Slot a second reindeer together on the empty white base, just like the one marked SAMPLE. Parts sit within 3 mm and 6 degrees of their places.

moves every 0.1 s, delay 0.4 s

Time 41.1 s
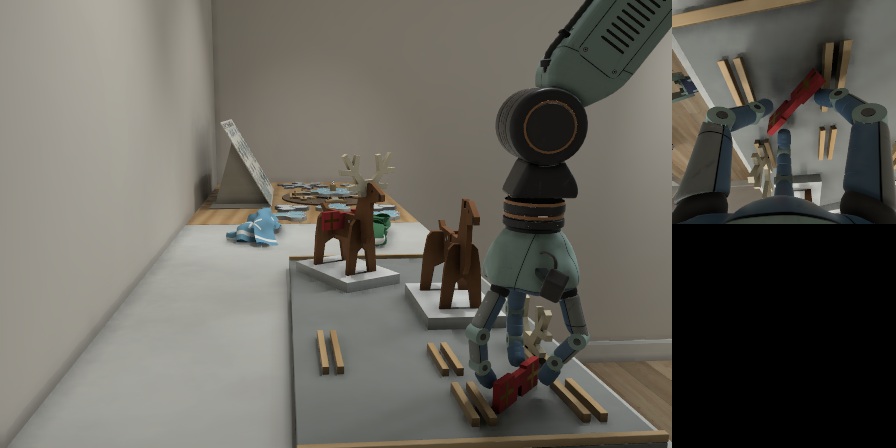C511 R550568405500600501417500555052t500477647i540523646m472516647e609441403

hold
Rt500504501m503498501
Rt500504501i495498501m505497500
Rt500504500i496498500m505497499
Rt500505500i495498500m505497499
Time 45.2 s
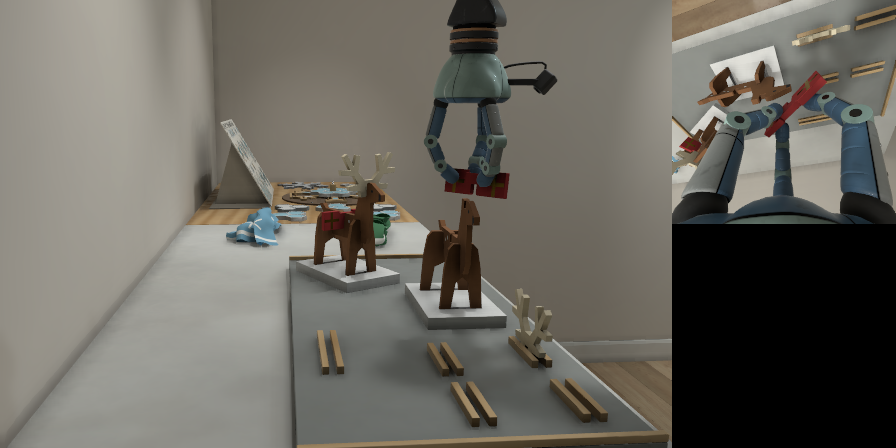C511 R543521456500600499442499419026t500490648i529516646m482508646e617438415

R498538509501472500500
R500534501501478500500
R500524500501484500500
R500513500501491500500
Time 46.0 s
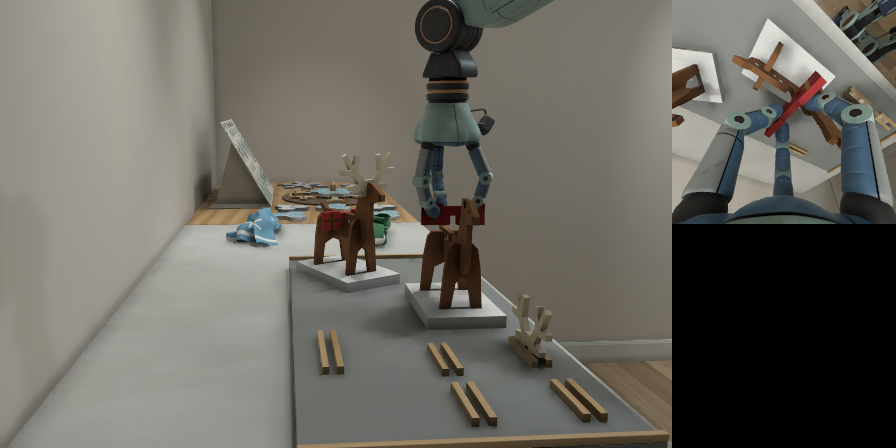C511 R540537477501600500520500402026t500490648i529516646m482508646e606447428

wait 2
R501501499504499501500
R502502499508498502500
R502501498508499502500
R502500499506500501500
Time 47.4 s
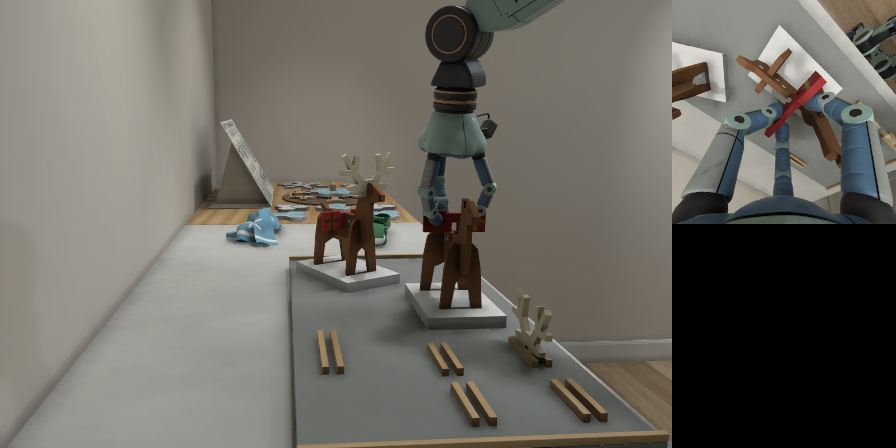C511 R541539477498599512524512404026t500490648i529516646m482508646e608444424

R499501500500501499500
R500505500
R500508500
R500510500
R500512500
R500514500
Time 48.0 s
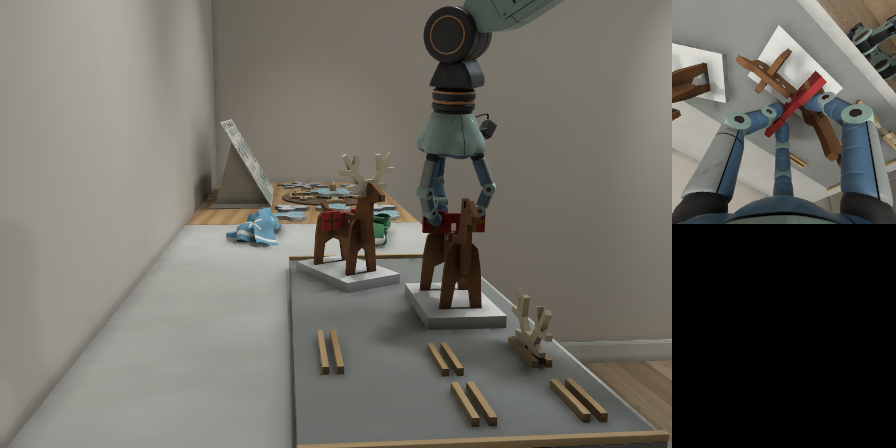C511 R540540477499599512523512403026t500490648i529516646m482508646e608444424

R500513500
R500507500
hold
hold
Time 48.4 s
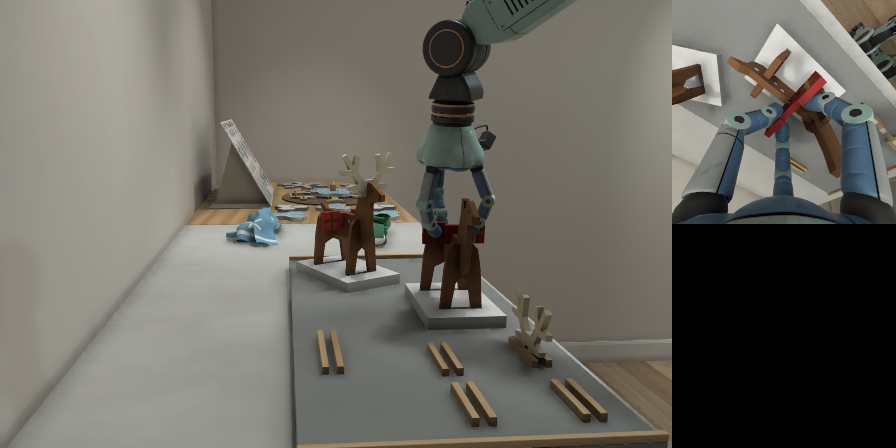C511 R540544477499599512523511403026t500490648i529516646m482508646e606445425

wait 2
Rt500496499i507504501m497502499
hold
Ri507504501
Rt500496499i507504501m496503500
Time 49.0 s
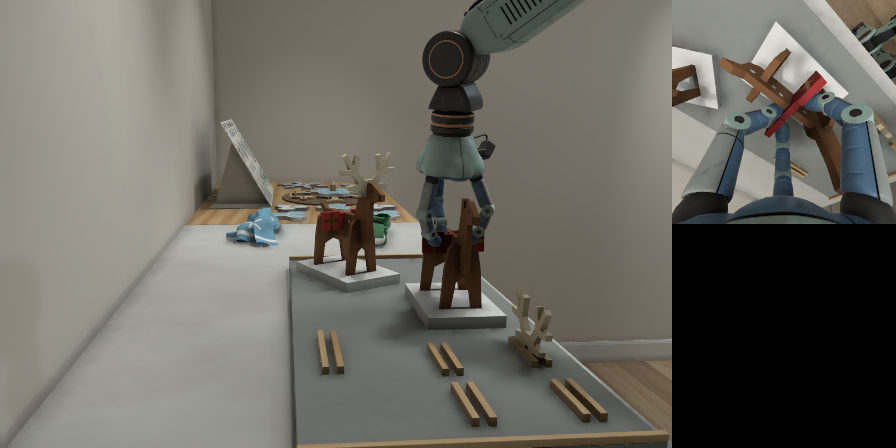C511 R540547477499599512523511403026t500490648i529516646m482508646e605446425

Rt500496499i507505501m495504501
Rt500496499i507505500m496504501
Rt500494500i507505500m498503501
Rt500494501i507505500
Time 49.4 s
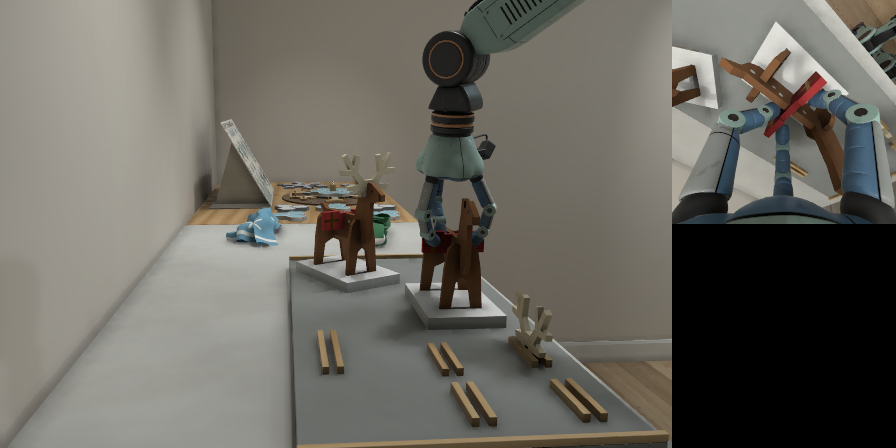C511 R540547477499599512523511403036t500486647i536520647m479510645e605446425

Ri507505500
Ri507504499
Ri507504499
Ri507504499
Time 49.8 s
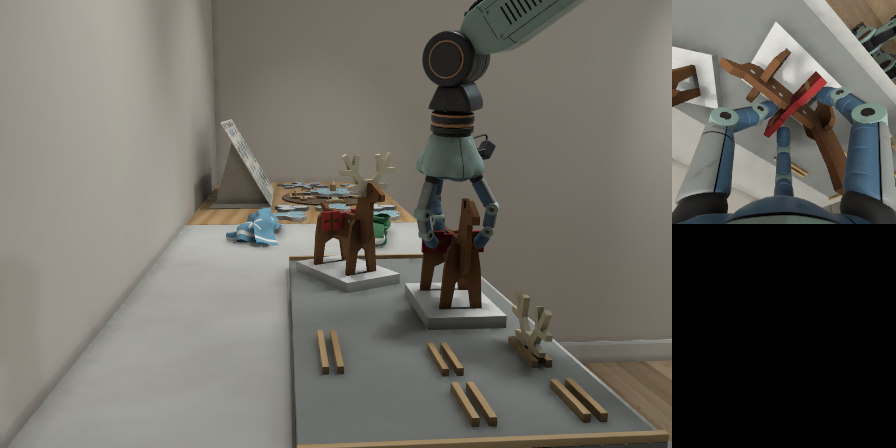C511 R540547477499599512523511403050t500480646i544525648m476514646e605446425

R500499500i506503499
R500489500i505503500
R500477499500502501500
R503463495500513502500i503502500
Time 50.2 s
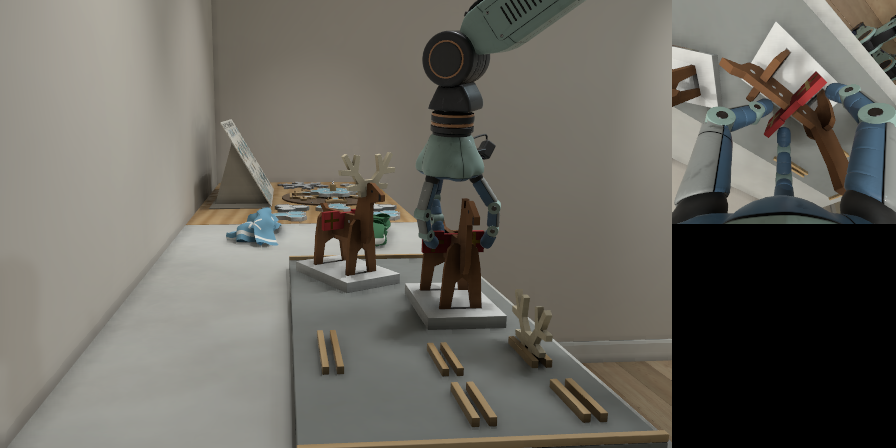C511 R540547477499599512523512403059t500477647i552530647m475514646e605446425

R506455489499525503500i502501500
R512459477498530504500
R517469466499530505500
R521482458500530505500
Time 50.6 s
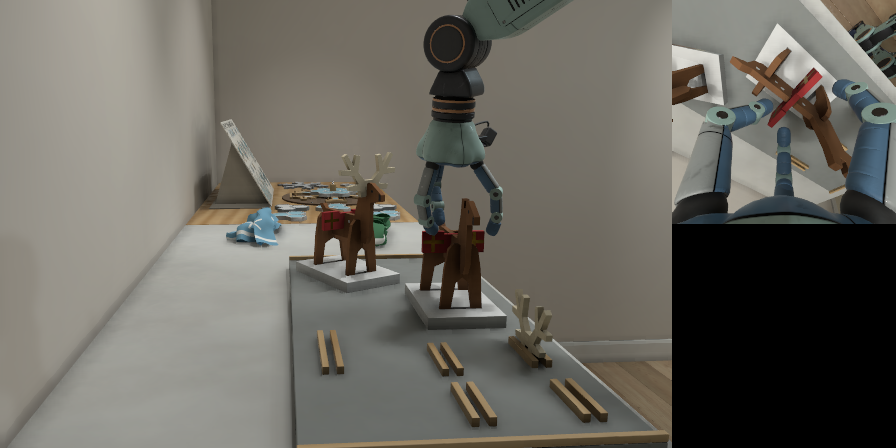C511 R540540476498599512519512403063t500477647i558534647m475514646e607445424

R524492453500530505500
R524502453500530504500
R523511454500530504500
R520524459501530504500
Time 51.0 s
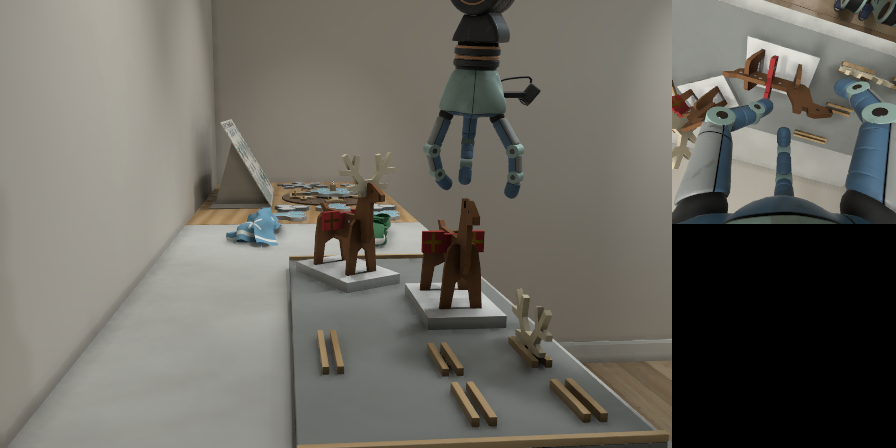C511 R546524465496599512475510404064t500477647i559534647m475514646e618438416

R516535467501530504500
R510541480502528504500
R504543491502526503500
R501536497501521502500
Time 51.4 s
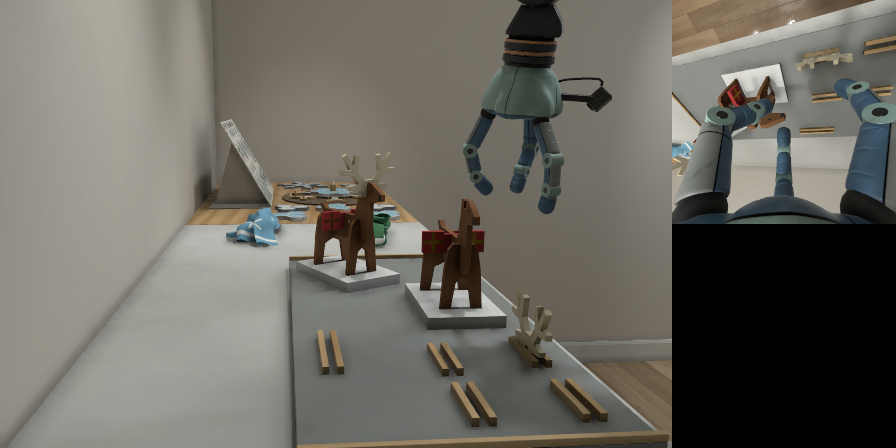C511 R557526445495599515435508425064t500477647i559534647m476514646e632431405

R500527499501515502500
R501514499501508501500
R500504500
hold
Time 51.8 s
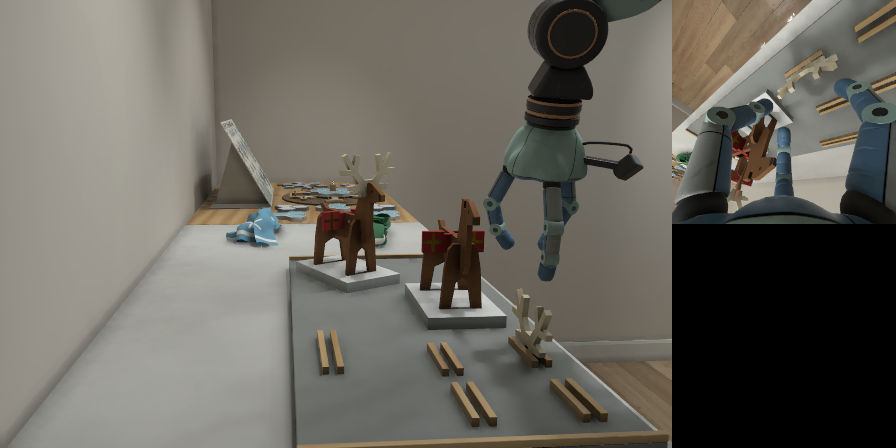C511 R560544438498598520410507457064t500477647i559534647m476514646e631432404

hold
R500500500
hold
hold
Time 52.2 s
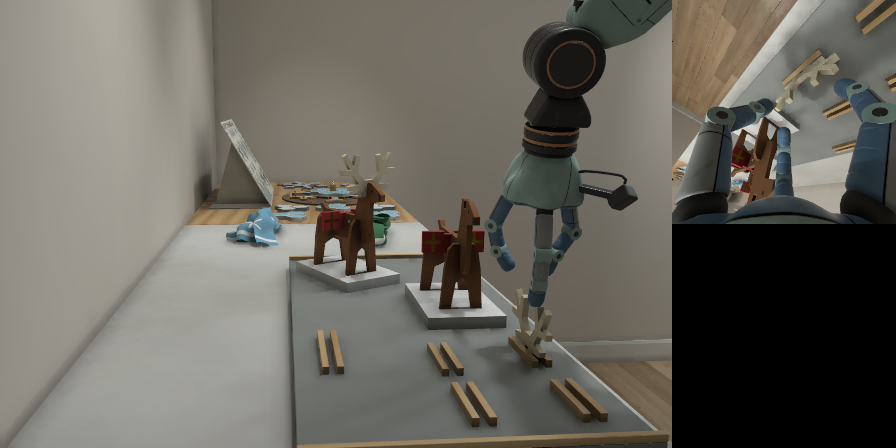C511 R560549438499598521406506467064t500477647i559534647m476514646e626433405

R500506500500501501500
R500513499499501501500
R500520499
R500524500
R500521500
R500515499
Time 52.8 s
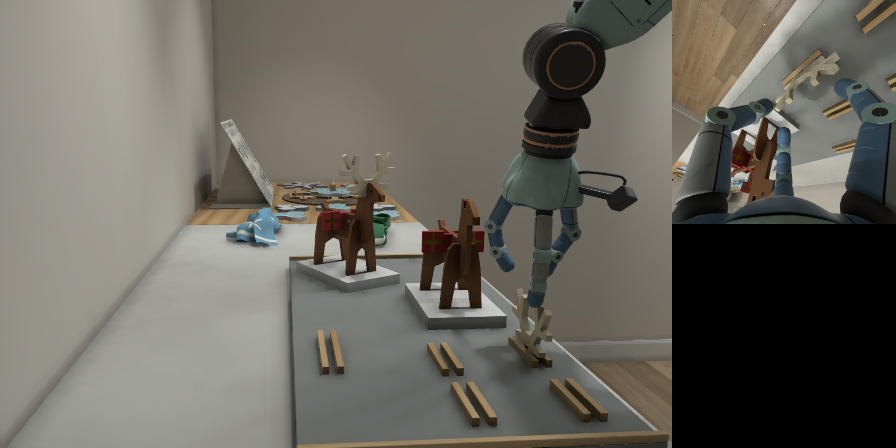C511 R560550438498598521406506467064t500477647i559534647m476514646e626433405

R501508499
hold
hold
hold
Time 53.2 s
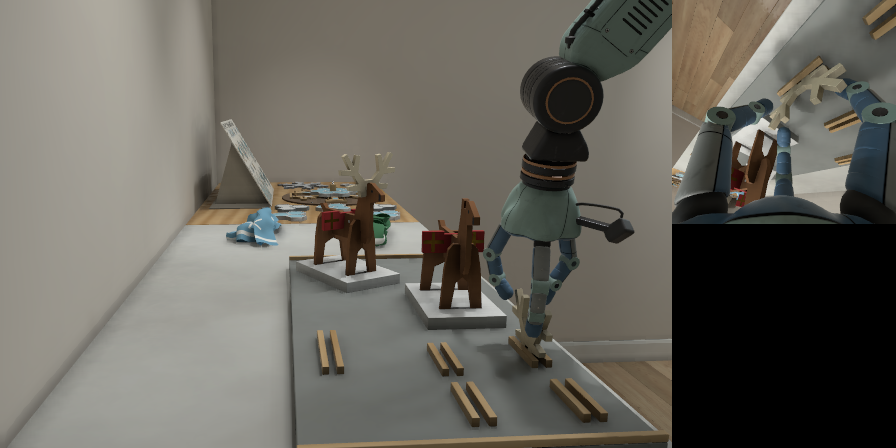C511 R560559438498598520405505468064t500477647i559534647m476514646e620436407

Rt500504501i492496501m503498501
hold
Rt500504500i492496501
Rt500504501i493496501m505497500
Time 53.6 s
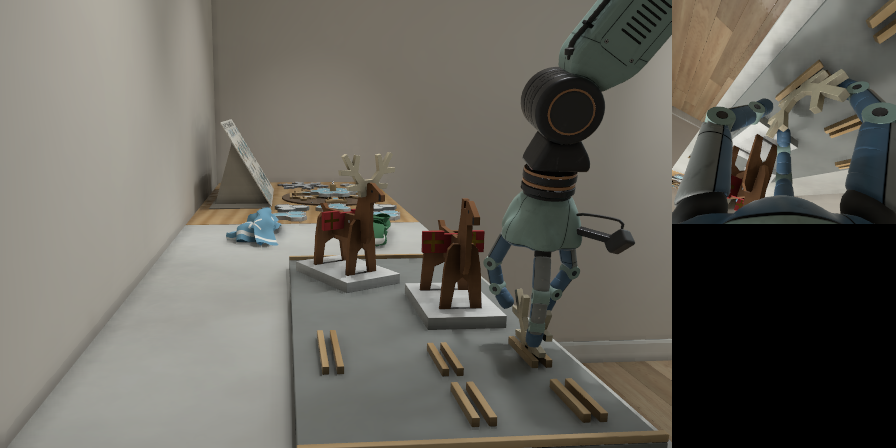C511 R561561437498598520406505468064t500477647i559534647m476514646e618436407

Rt500504500m504498499
Rt500505500i496497500
Rt500507499
Rt500507499i498499499
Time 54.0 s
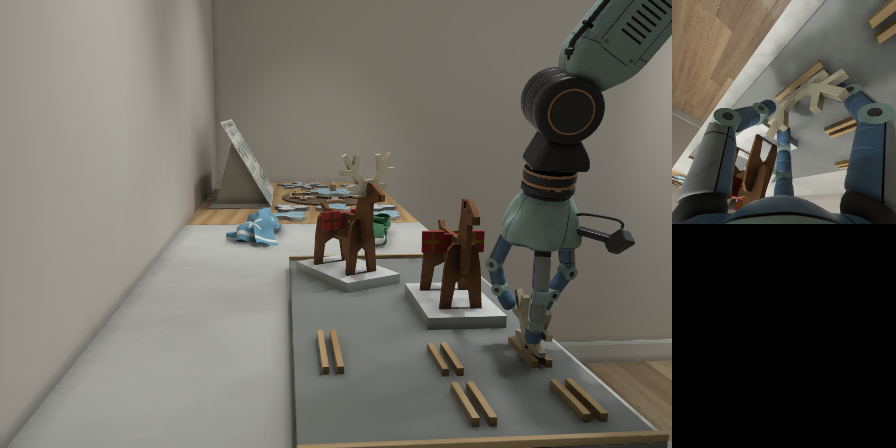C511 R560561437498598520406505468055t500481648i553531648m478513647e618436407

Rt500507498i498499499
Ri498499499
Rt500503499i498499499
Rt500503498
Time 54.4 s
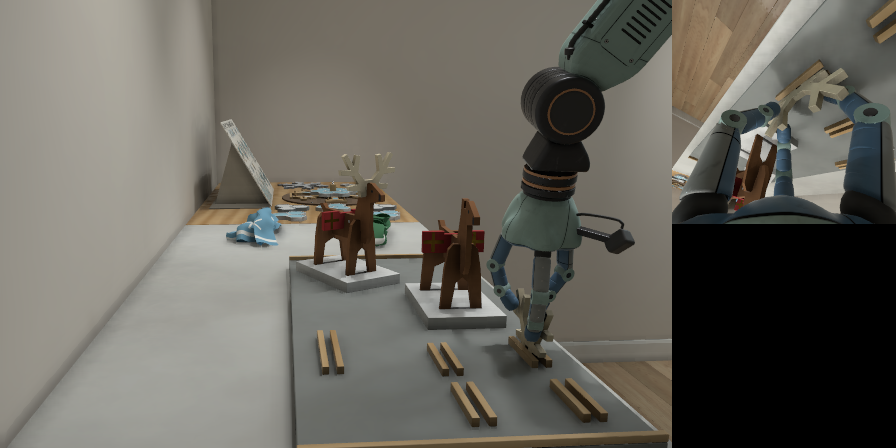C511 R560561437498598520406505468043t500488647i547527648m482511646e618436407

Rt500504499i499499500
R500497500t500504498m500498500
R499492500t500504499i499498500m500497501
R499486501t500503499i498498500m500496501
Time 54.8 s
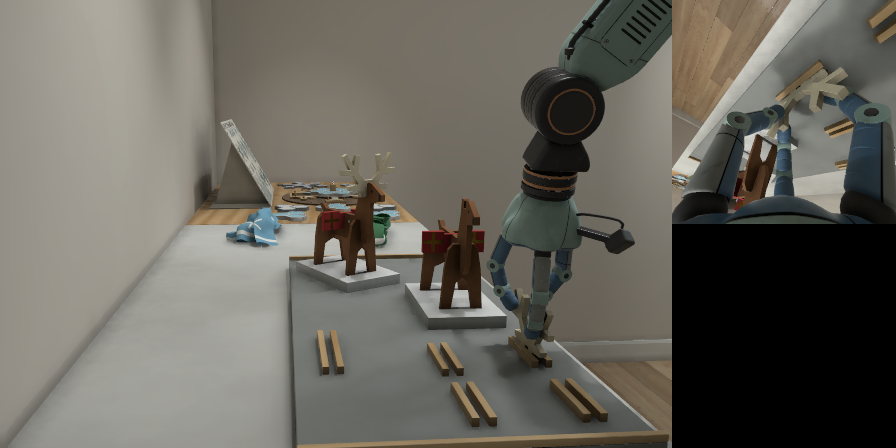C511 R560561437498598520406505468038t500492646i545526647m482511646e618436407

R500482501t500502500i498497500m501495500
R500482500t500501500i498497500
R500485500
R500492500
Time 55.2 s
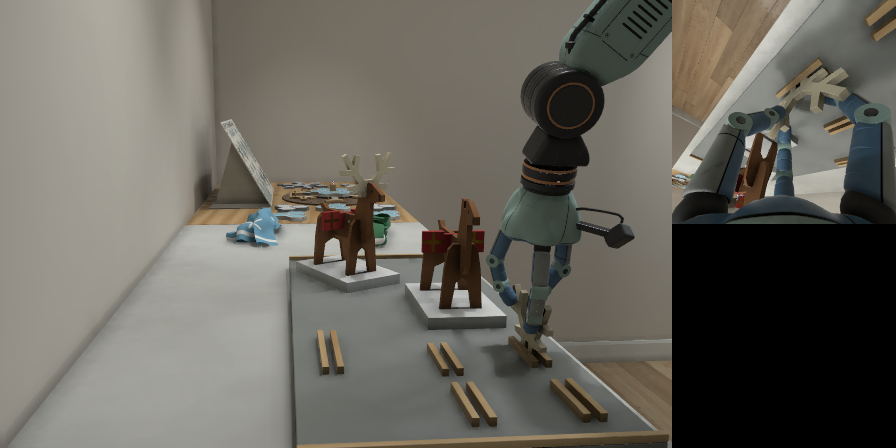C511 R560559437498598520405505468037t500494646i544526647m481511647e620436407

hold
hold
R500492500500494500500
R500482500500487500500
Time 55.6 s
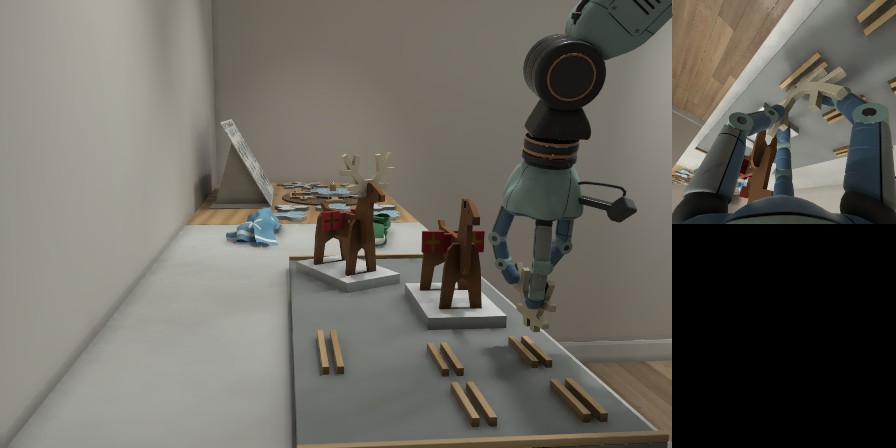C511 R560552438498598520406505468036t500493647i543524647m481510648e624434406

R500472501500479500500
R498466503500473500500
R495463507500471500500
R492463510500470500500
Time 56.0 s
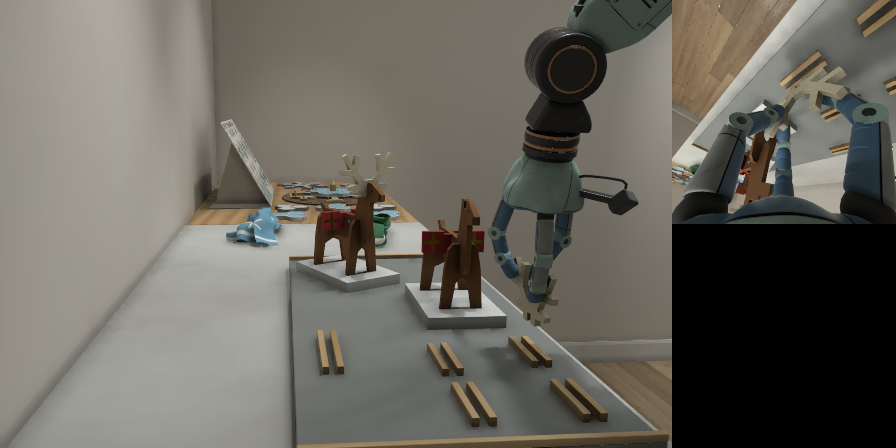C511 R560550438496598520408505462036t500493647i543524647m481510648e626433405

R490466514500470500500
R487469517500470500500
R484472520500470500500
R482475522500470500500
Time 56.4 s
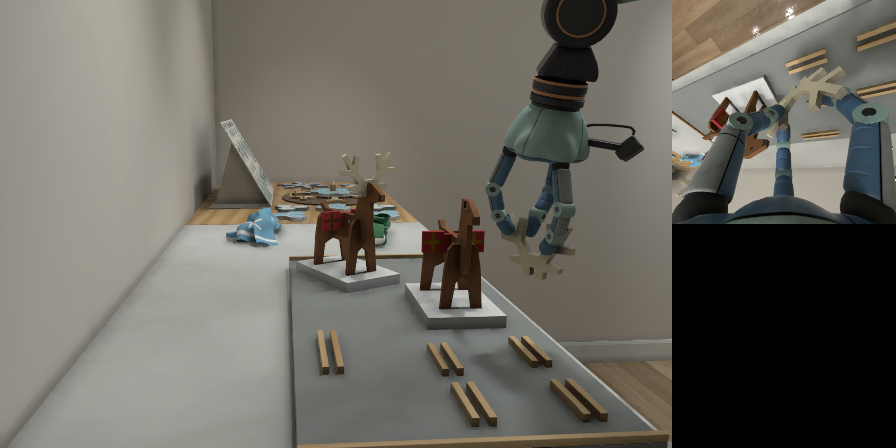C511 R559535439489598517430504429036t500493647i542524647m481510648e636431403

R480477524500470501500
R479480526500470501500
R480484526500471500500
R481491524500475500500
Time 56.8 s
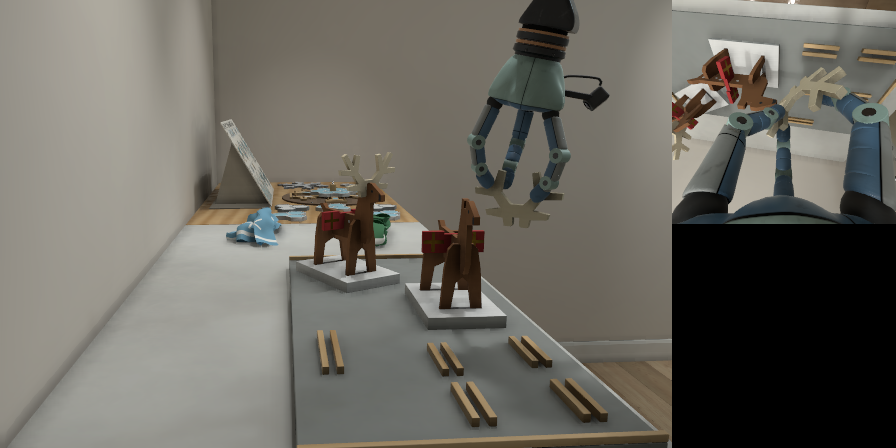C511 R552521447482598510468503405036t500493647i542524647m481510648e637430403

R486501517500480501500
R492509509500485501500
R497507504501492501500
hold
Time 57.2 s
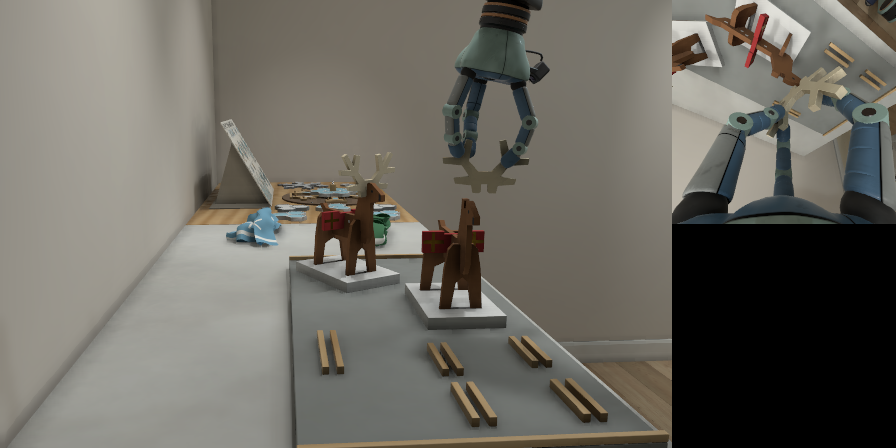C511 R545514456479598501507503400036t500493647i542524647m481510648e629433409

R500500500500500500500
hold
R500500500
hold
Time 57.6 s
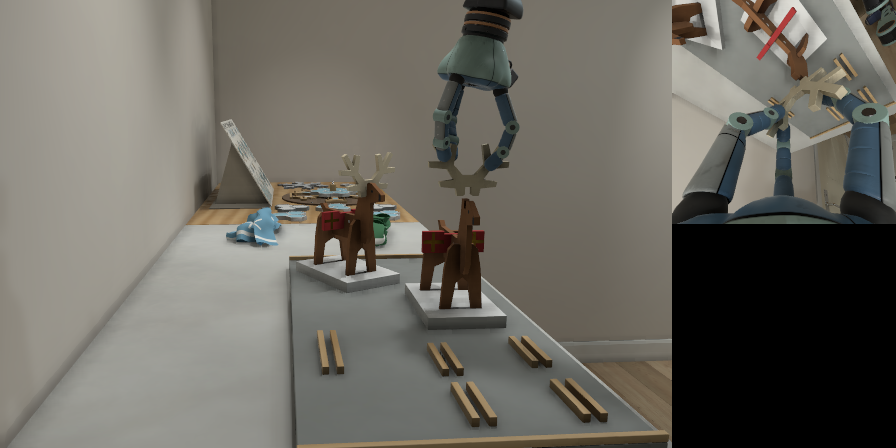C511 R540515461478598496530503405036t500493647i542524647m481510648e623435414

hold
R500502500
R501505500
R501507500
R500508499
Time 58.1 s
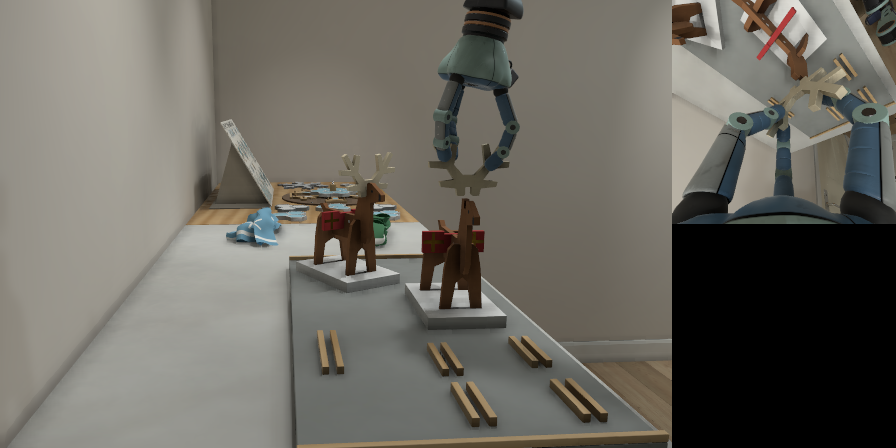C511 R540515461478598496530503405036t500493647i542524647m481510648e623435414

R500511499
R500512500
R500511500500499500500
R500509500
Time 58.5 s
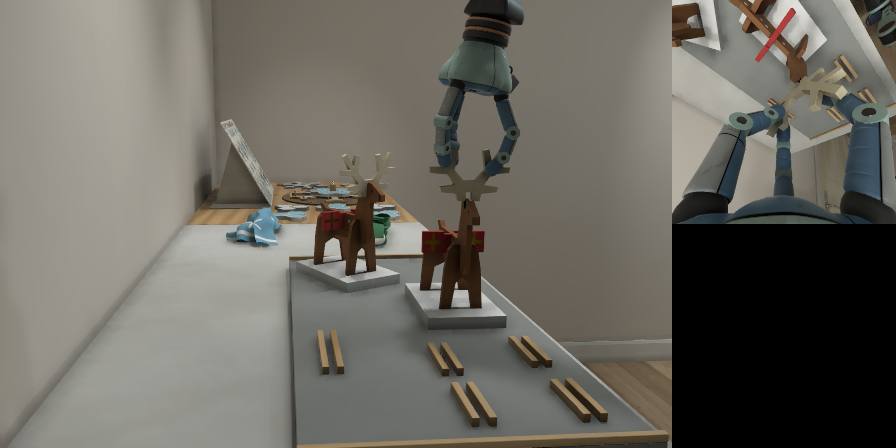C511 R540518461478598496529503404036t500493647i542524647m481510648e623435414

R500505500
R500502500
hold
hold
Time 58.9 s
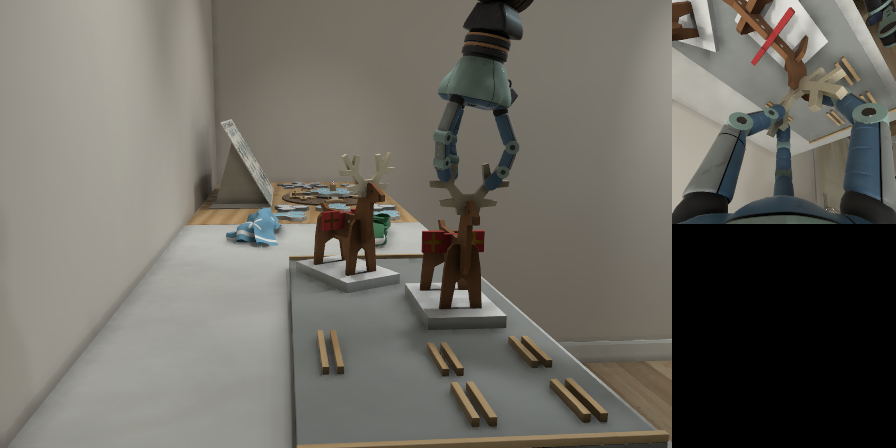C511 R540522461478598496530503405036t500493647i542524647m481510648e622436415

hold
Rt500496500i507504500m497502500
hold
Ri507504500
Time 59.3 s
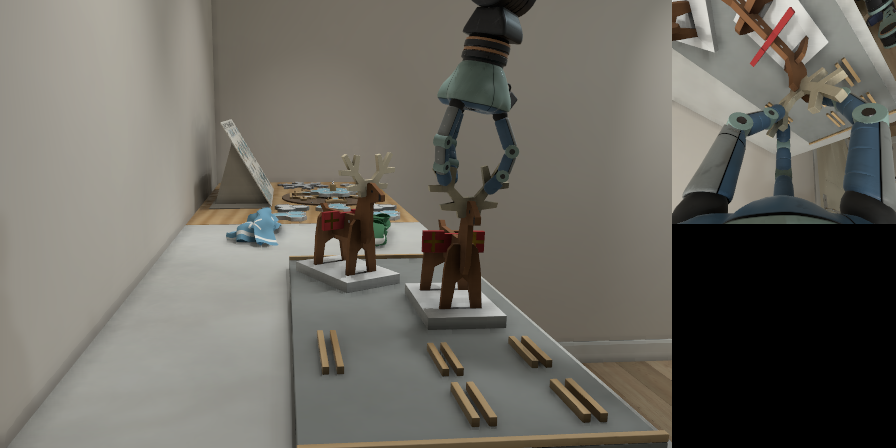C511 R540523461478598496530503405035t500493647i542524647m481510648e621436415

Rt500496499i507504499m497502499
Rt500496499i507504499m497502499
Ri506504499m497502499
Rt500496500i504503500m498502500
Rt500495500
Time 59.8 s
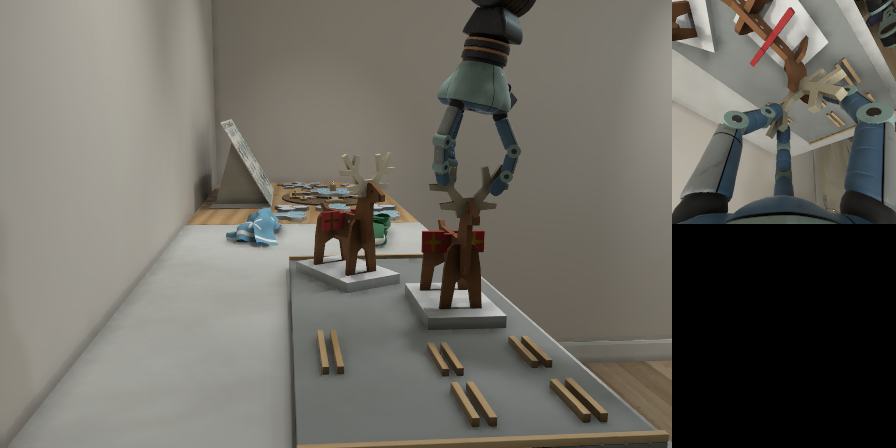C511 R540523461478598496530503405045t500489647i549528647m479511648e621436415

Rt500495500i502501500
Rt500494501i502501501
hold
Ri502501500
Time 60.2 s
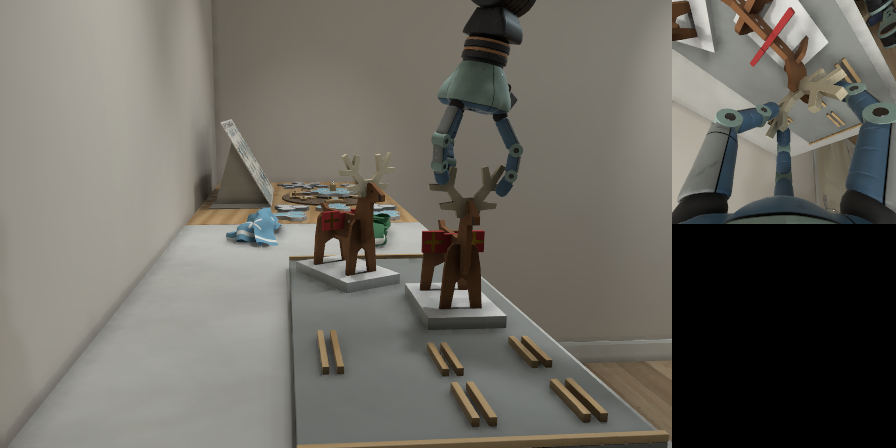C511 R540523461478598496530503405056t500484646i555532646m476514647e621436415

R500498500t500484500i477487500m490506500
R501490498t500471500i487493500m479512500
R501480496t500462500i501500500m471517500
R501468497t500459499i521512499m466519499
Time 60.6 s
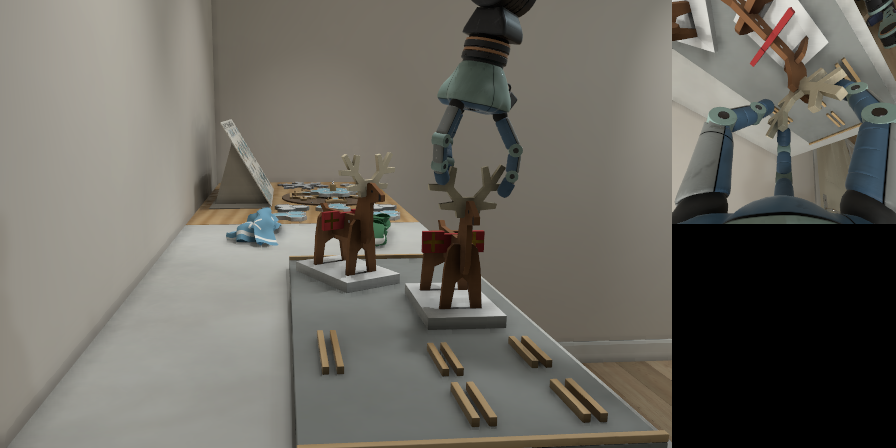C511 R540523461478598496530503405062t500478647i558533647m476514647e621436415

R501458499i522513499m474515499
R508457496t500484499
R516462492t500493499
R527474486t500497500i502501500
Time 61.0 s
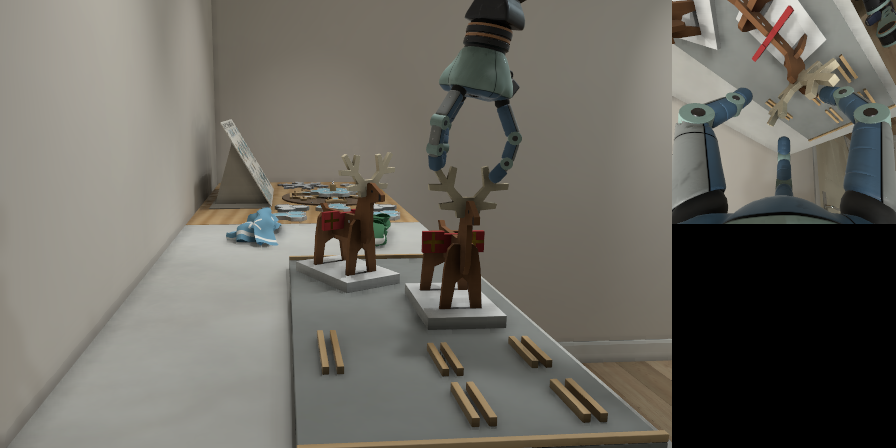C511 R541517460478598496530503405094t500445648i549528647m454527648e623435414

R536485481m499501500
R538491480
R535493482500500499500t500501500
R527495486
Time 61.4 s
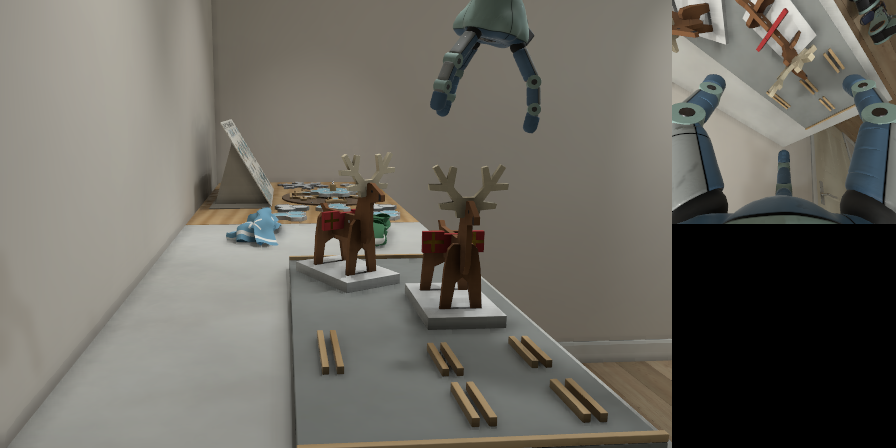C511 R546500457478597496530503405139t500422647i567539646m433538647e629433410

R519496490
R510498495
hold
R500500500
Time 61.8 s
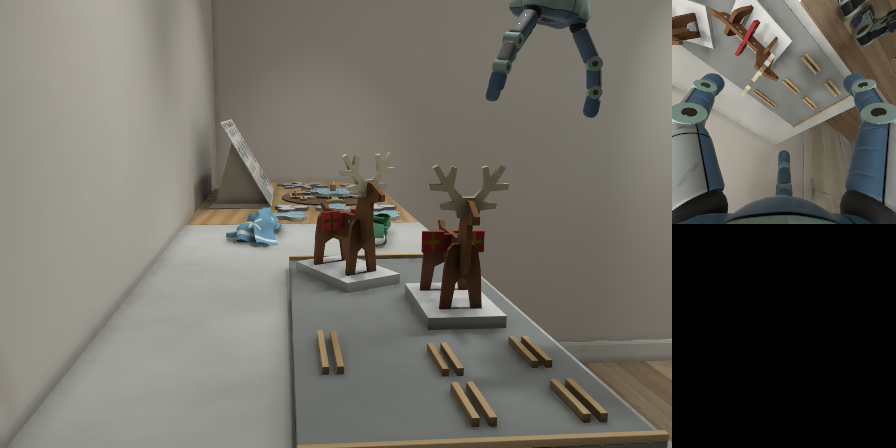C511 R561496449478597497530504405140t500422647i568539647m432539647e643429399

hold
hold
hold
hold
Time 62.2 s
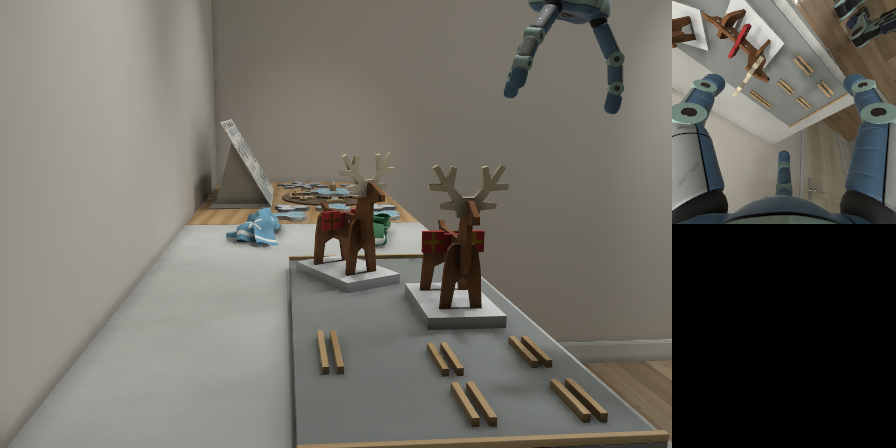C511 R565495448479598496530503405140t500422647i567539647m432539647e647429396

hold
hold
hold
hold
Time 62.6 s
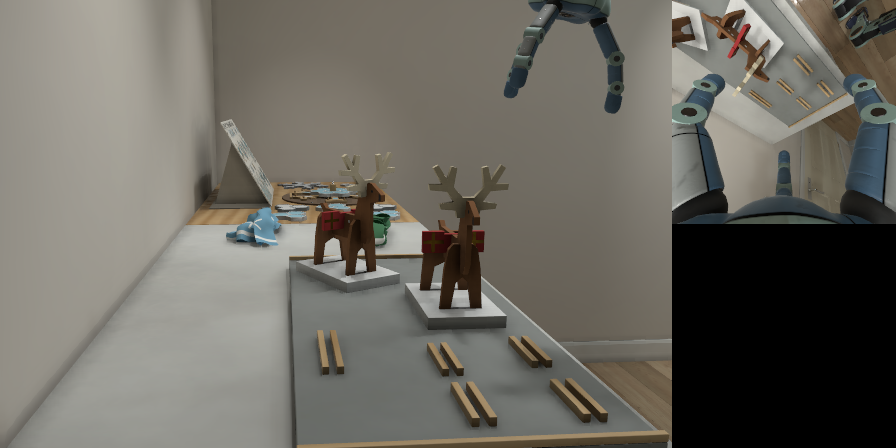C511 R565495447479598496530503405140t500422647i567539647m432539647e647429396

hold
hold
hold
hold
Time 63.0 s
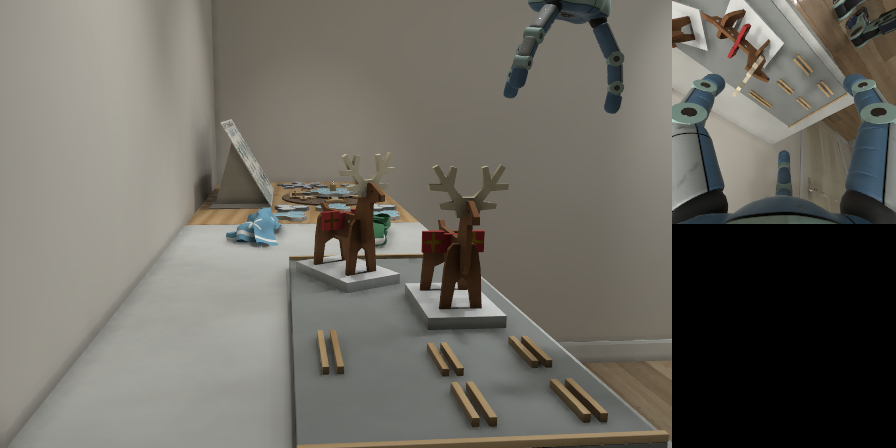C511 R565495447479598496530503405140t500422647i567539647m432539647e647429396

done
